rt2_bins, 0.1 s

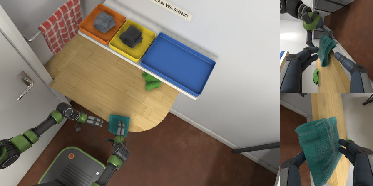R 482 -129 10, 79 44 -42, 48 -1 88, 63, tips 0 -41 146, 12 40 147, -12 39 147. L 428 -18 35, 27 -91 -31, -9 30 -95, 40, tips 0 29 145, 12 -28 147, -12 -28 146. Base. Camera 256 -249 1284, 36 9 -93, 50 -86 11

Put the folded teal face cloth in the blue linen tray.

0 124 129 129 121 122 127 144 128 128 128 128 128 128 128 128 128 128 128 128 128 128 128 175 128 128 128 128 128 128 128 128 128 128 128 128
